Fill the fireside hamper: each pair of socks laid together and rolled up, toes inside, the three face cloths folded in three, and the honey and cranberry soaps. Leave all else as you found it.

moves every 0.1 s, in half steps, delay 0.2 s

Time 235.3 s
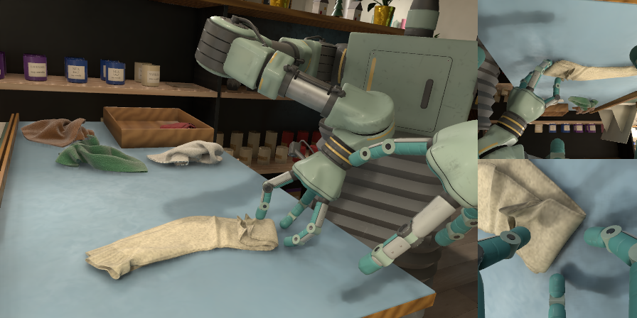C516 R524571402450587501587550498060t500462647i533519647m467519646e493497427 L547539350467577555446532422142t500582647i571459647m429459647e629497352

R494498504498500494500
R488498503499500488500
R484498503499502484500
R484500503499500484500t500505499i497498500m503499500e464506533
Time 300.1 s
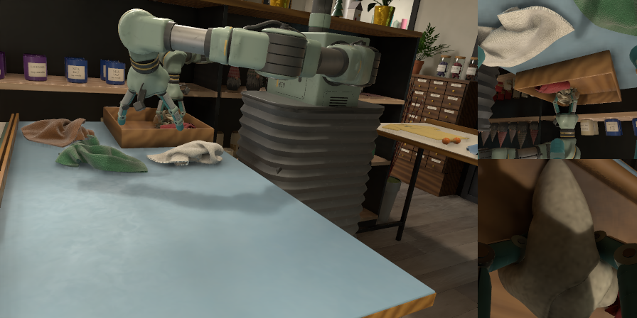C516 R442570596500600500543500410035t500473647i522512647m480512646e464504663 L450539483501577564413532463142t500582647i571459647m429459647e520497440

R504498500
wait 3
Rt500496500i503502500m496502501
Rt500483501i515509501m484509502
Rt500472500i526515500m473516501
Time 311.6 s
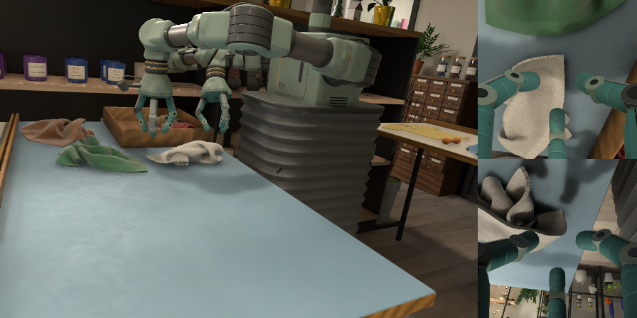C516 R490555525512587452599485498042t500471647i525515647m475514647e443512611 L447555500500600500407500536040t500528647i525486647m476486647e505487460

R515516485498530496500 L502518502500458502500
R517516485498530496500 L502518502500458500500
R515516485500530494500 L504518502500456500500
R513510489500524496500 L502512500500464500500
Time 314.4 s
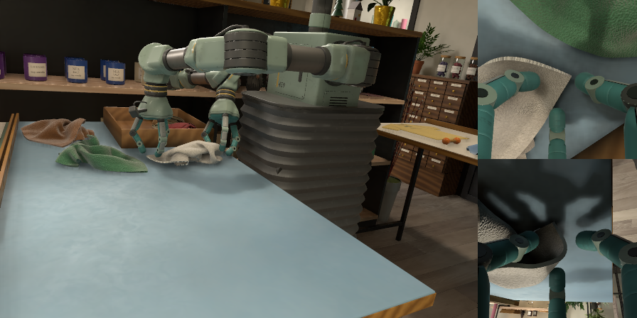C516 R494569516501587450592481467042t500471647i525515647m475514647e446526595 L447570501500600500401500490040t500528647i525486647m476486647e504498460

R504502498t500505500i495497500m504498500
Rt500505500
R506502498498500500500t500505500i495497500m504498500
R504504500t500505500i496497500m504498500
R504504500t500502500i499499500m502499500
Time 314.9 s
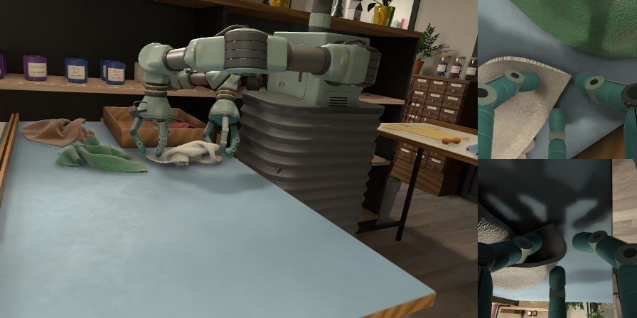C516 R494569516501587450592480467034t500475647i521513647m478513647e446526595 L447570501500600500401500490040t500528647i525486647m476486647e504498460

Rt500505498i493496497m507496497
Rt500511496i486492493m514492494
Rt500515493i481489489m518489490
Rt500513494i484491491m515491491
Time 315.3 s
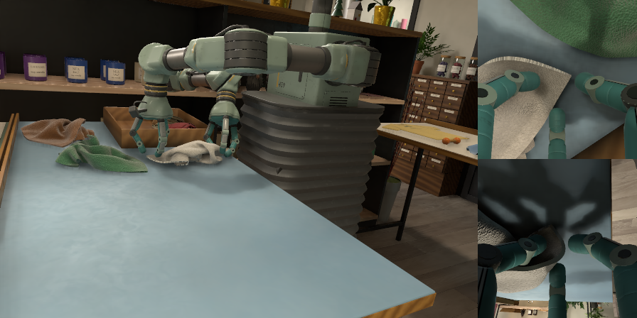C516 R494570516501586450592480467025t500480646i518510646m482511646e447527596 L447570501500600500401500490040t500528647i525486647m476486647e504498460

Rt500509496i489494494m510494494
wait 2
Rt500509496i489493494m510494495
Ri489493493m510494494
Rt500510495i488493493
Rm511493493
hold
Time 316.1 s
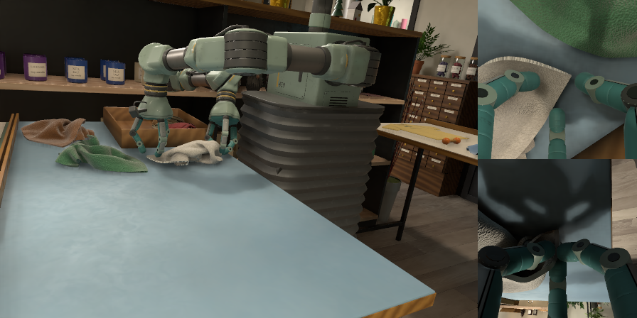C516 R494570516501586450592480467002t500489644i506504643m493504642e447527596 L447570501500600500401500490040t500528647i525486647m476486647e504498460

hold
Rt500511495
Ri488493492
hold
Ri487492492m512493493
Rt500511494
Rm512492492
Rt500512494
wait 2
Ri486491491 L504502502
L504508502
Rm513492492 L506512502
L506512500
L504506500
Rt500513493m513492491
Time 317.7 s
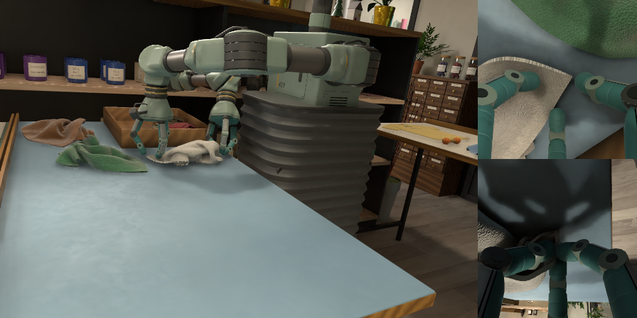C516 R494570516501586450592480467002t500489645i506504643m493505643e447527596 L447571501500600500401500490040t500528647i525486647m476486647e503499460

hold
hold
L502500500
L502502500
L502504500
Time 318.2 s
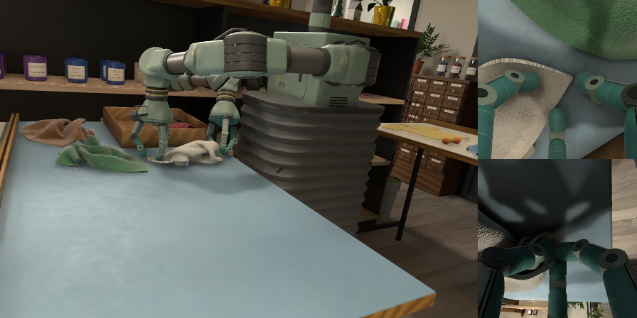C516 R494570516501586450592480467002t500489645i506504643m493504643e447527596 L448572501500600500401500490040t500528647i525486647m476486647e504500460

L502504500
Li499500500
L504502500
hold
hold
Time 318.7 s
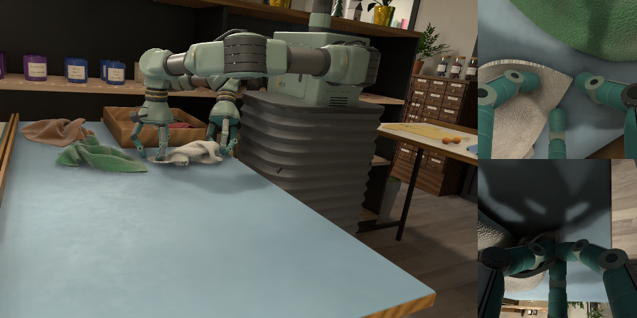C516 R494570516501586450592480467002t500489645i506504643m493504643e447527596 L448573501500600500401500490040t500528647i525486647m476486646e503500460

L502502500
hold
Lt500498499i497501499m502501499
Lt500492498i491505497m509505497
Lt500497499i497501499m503502499
Lt500493498i491505497m509505497
R504498500 L502500502t500488496i486508494m514508494
Lt500489496m513508494
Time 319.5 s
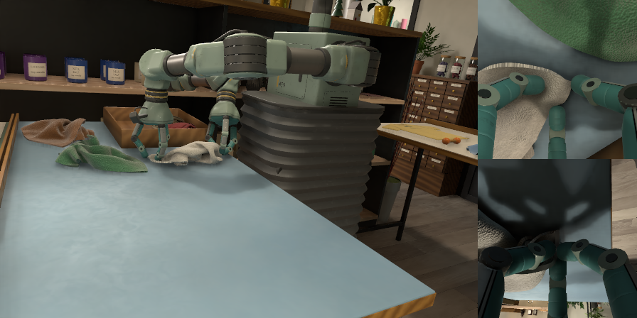C516 R494570516501586450592480467002t500489645i506504643m493504643e447527596 L448573501500600500401500490030t500524646i520489645m480488645e503500460

L502500500t500494499i493504498m506504498
R502498500 L502500500t500500501i500500501m500500501
Lt500502502i502498503m498499503
L504500500i503498503m498498503
L504502500t500502501m497498502
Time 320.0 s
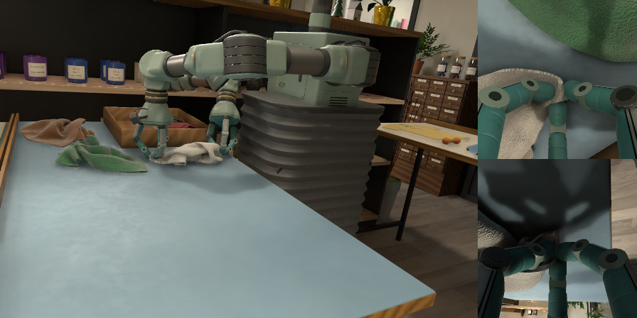C516 R494570516501586450592480467002t500489645i506504643m493504643e447527595 L448574501500600500400500490010t500515644i510495642m489494642e503501460

Lt500501501i503498502m498498501
Lt500501501i504497502m498499501
Lt500502501i504497503m498499501
Lt500502501i505497503m498499501
Lt500503501i506496503m497498501
Lt500505501i508495503m496497501
L502502498m496497501
Lt500505502i508494504m496497502
Li508494504
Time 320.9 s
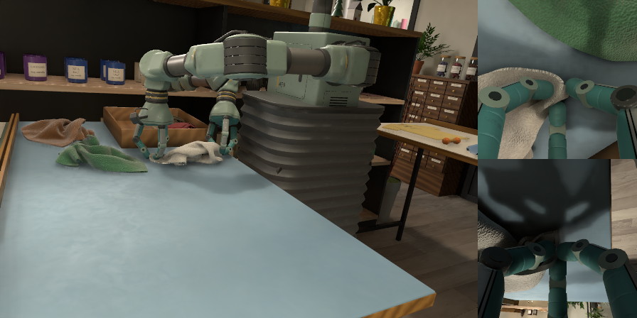C516 R494570516501586450592480467002t500489645i506504643m493504643e447527596 L448574501500600500400500490017t500518645i512494643m484491645e503501460

Lt500499500i502499502m501501500
Lt500492496i493504497m510506495
L504502500t500485493i486508492m518511490
L504502500t500486494i485509492m518510490
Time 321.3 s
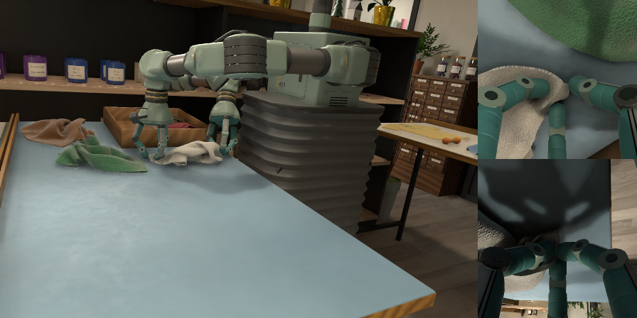C516 R494570516501586450592480467002t500489645i506504643m493504643e447527596 L447574501500600500400500490022t500521646i514491644m483490646e503501460

hold
L502500500i489506494m512507493
L502500500t500491496i488506494
L502502500m513507493
hold
Lt500490495
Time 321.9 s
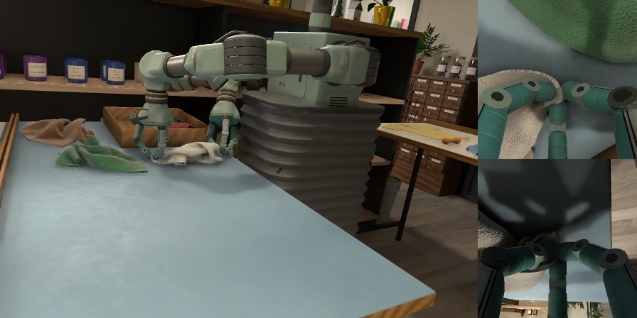C516 R494570516501586450592480467002t500489645i506504643m493504643e447527595 L448574501500600500401500490006t500513644i509496642m490495643e503501460

Li487507493
hold
Lm514508492
L502504500
hold
L502502500
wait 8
R502486500 L502488500
R502474500 L502472500
R502464500 L502460500
R504462500 L504454500t500489495
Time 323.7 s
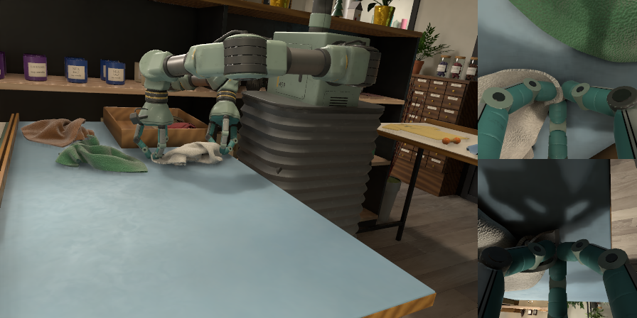C516 R494569516501586450592480467002t500489645i506504643m493504643e447527595 L448573501500600500401500490006t500513644i509496643m490495644e503501460

R504458502504494502500 L506450494500496500500
R502452506510488505500 L509446487500490500500i487507492
R498448506514484505500e487434487 L510444479500486500500i486507492m515508491
R498448506514482505500 L510444477500484500500
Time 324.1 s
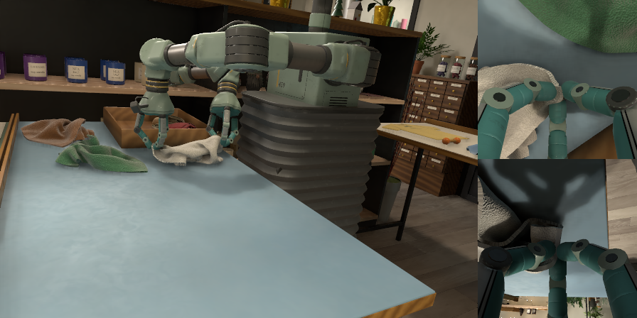C516 R494563516501587451593481469002t500489645i506504643m493504643e445522594 L448565501500600500401500489006t500512644i509496643m490495644e504496459

R498448506514482505500 L510444477500486500500
R499448508514482505500 L510444479500486500500t500489494
R499448508514482505500 L510442479500484500500
R499448508514482505500 L510444479500484500500
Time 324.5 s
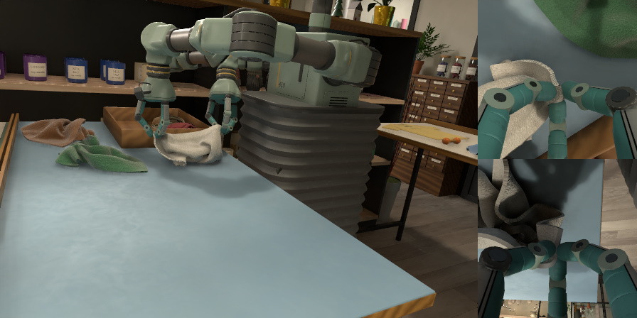C516 R494554517503591459596487477001t500489645i506504644m493504643e443511591 L449556496500600500402500480006t500512644i509496643m490495644e506490456

R497448508514482503500i486491490 L510444479500484500500
R498448506514482503500 L510444479500484500500
R498448506514482505500 L510444479500484500500
R500452506514484505500 L509446481500486500500
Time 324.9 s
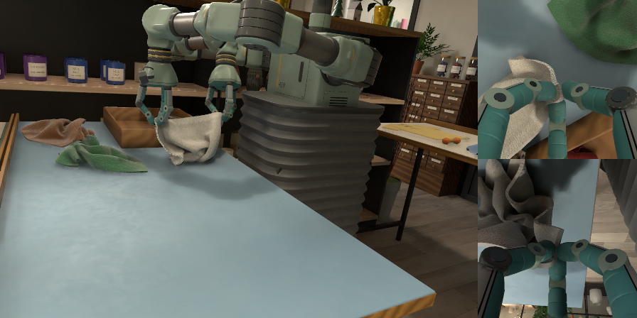C516 R493545519505594467599490488001t500489645i506504644m493504643e443500589 L451546492500600500405500470006t500512644i509496643m490494644e509483454

R502466506510488505500 L507462486
L504480494500496500500
hold
hold
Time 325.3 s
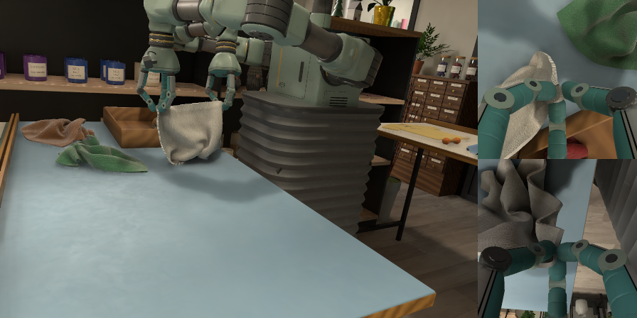C516 R493537520505597475600494496001t500489645i506504644m493504643e444491587 L452538489500600500407500463006t500512644i509496643m491494644e512478452

hold
hold
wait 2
R492480505502490504500 L509482493500490502500
R479464509503478510500 L513466485498482506500
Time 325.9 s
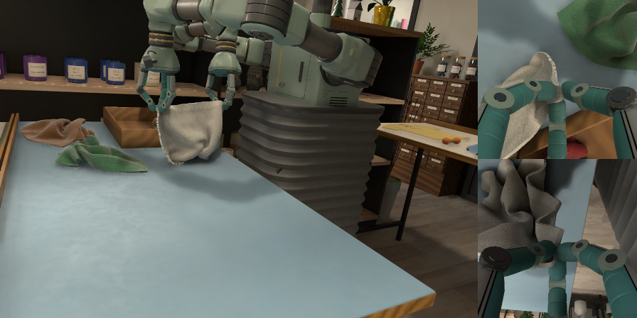C516 R493537520505597475600494496001t500489645i506504644m493504643e444490586 L452538489500600500407500462006t500512644i509496643m491494644e512478452

R471452512505472514500 L518452479497474508500
R473452512505470516500 L520450479497474508500
R473452514505470516500 L520450479498474506500
R471452512505468516500 L518450479498474506500
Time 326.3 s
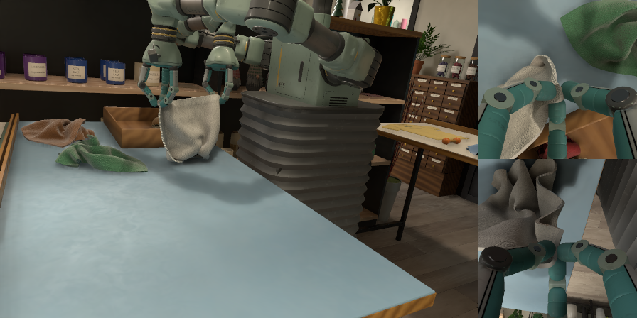C516 R489533521503597477600499507001t500489645i506504643m493504643e444485588 L453533487497600499411497454006t500512644i509496643m491494644e515475450

R471452514507470517500 L518450479498474506500
R471452512507470517500 L517450481497474508500
R473452514505470516500 L519452481497474508500
R473452512505470516500 L518452479497474508500
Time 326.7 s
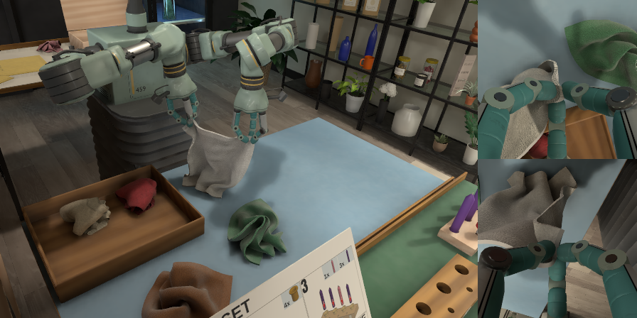C533 R468625493520598501455508589001t500489645i505505643m493504643e409576442 L514625474504600494575493434006t500512644i509496643m491494644e536571544

R492452471483470501500 L517452521495474496500
R494452469482470503500 L515452521495474496500
R500456469482470503500 L508456523492474498500
R507462467482470503500 L503462526490474497500
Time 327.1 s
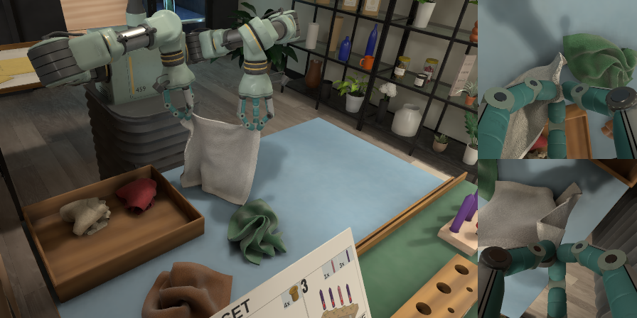C533 R467617487519598494439516578001t500489645i505505643m493504643e404567444 L517617478508599491584489447006t500512644i509497643m491494644e537566549

R511466468482470503500 L499464527488472499500
R514468466481470503500 L497466524488472499500
R514466466481472501500 L497466524487472501500
R512466466481472501500 L497468526489474501500
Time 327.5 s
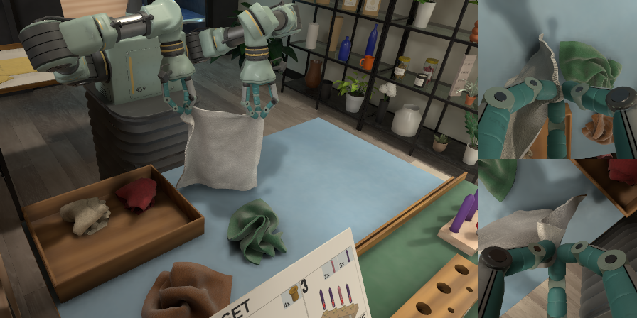C533 R468610481519597487425522563001t500489645i505505643m493504643e401560447 L519610482511599487592485463006t500512644i509497643m491494644e538563554

R512466466483472501500 L497466526489474501500
R512468466482470503500 L497466526487472501500
R512466466481470503500 L495466524488472499500
R512466466481470503500 L497468526488472499500
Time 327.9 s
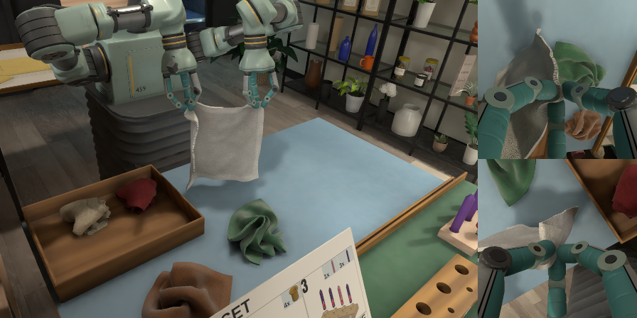C533 R470604474520596480415527545001t500489645i504505643m493504643e399554449 L518604486513597482597483480006t500512644i510497643m492494644e540561559

R512466466481472503500 L495468526489474501500
R512468466482472503500 L497466526487472501500
R512468466481472503500 L497466524487472501500
R511468468483472501500i488490491 L498468522488474499500
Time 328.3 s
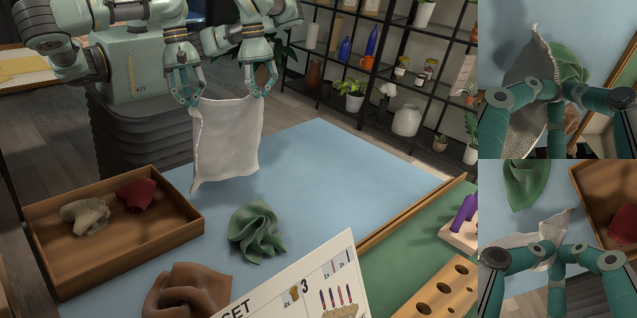C533 R473598467523594473408530525001t500489645i504505643m493503643e397550451 L518599490517596477598482499006t500512644i510497643m492494644e540558564

R507476477487480501500 L496476515492484500500
hold
L497496503500498500500
hold
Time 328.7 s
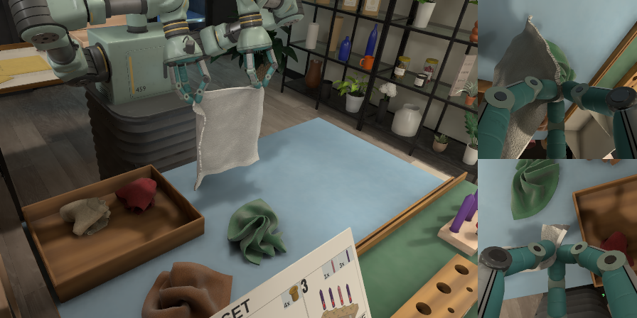C533 R476593461526591467405530506001t500489645i504505643m493503643e396547453 L518593494521594473597482516006t500512644i510498643m492494644e541556567

hold
hold
B500505500
B500514500
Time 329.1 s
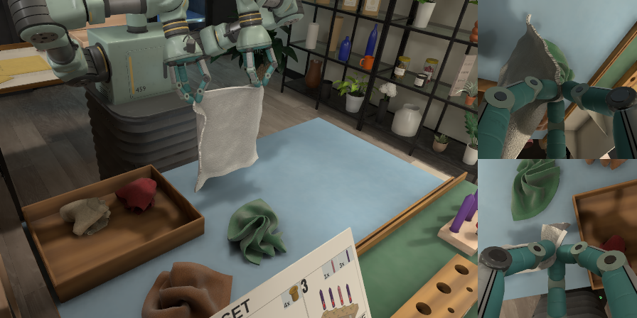C533 R476593461526591467405530505001t500489645i504505643m493503643e396547453 L518593494521594473597483516006t500512644i510498643m492494644e541556568

B500526499
B500537499
R509498511499500502500 B500547498
B500555498
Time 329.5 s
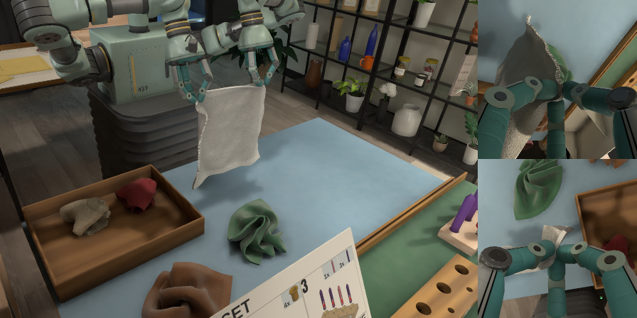C533 R478593463527591467405530506001t500489645i504505643m493503643e399547456 L520593496522594474597482516006t500512644i510498643m492494644e545556571

B500561498
B501565498
B501568498
B500568498
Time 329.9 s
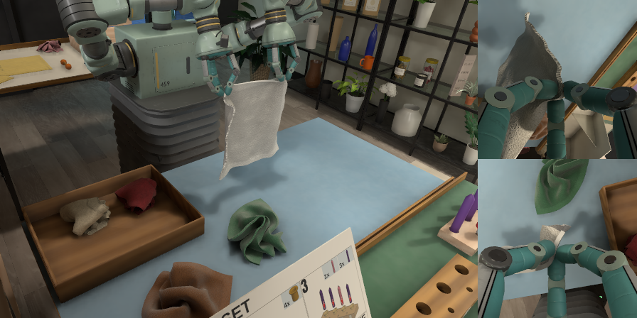C533 R496593477526591467405529506001t500489645i504505643m493503643e416547470 L539593510521594473597483516006t500512644i510498643m492494644e562556583

L501498502 B500566498
R499496504 B500562498
B500557498
B500549499
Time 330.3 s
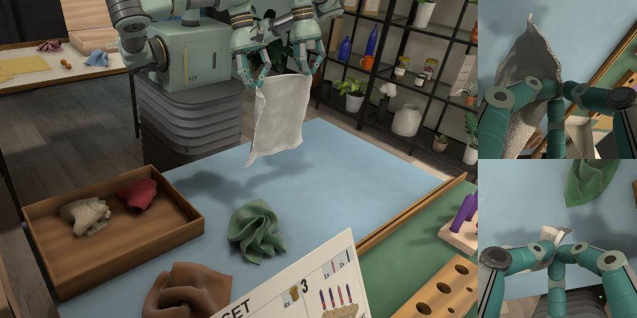C533 R517593493526591467405529507001t500489645i504505643m493503643e437547486 L560593526521594473597483515006t500512644i510498643m492494644e583556599

B501540499
B500530499
B500519499
hold
